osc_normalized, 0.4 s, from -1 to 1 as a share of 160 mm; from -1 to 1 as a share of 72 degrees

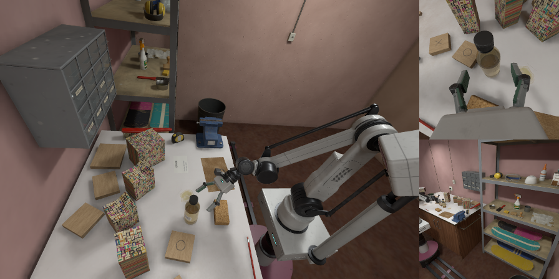R 556 -5 134, 71 31 -64, 40 -92 0, 95. Base. Camera 694 483 942, -17 -74 -65, -98 10 14

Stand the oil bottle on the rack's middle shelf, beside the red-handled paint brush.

[0.209, 0.095, -0.212, 0.000, 0.000, 0.000, -0.44, 0.000, 0.000, 0.000]
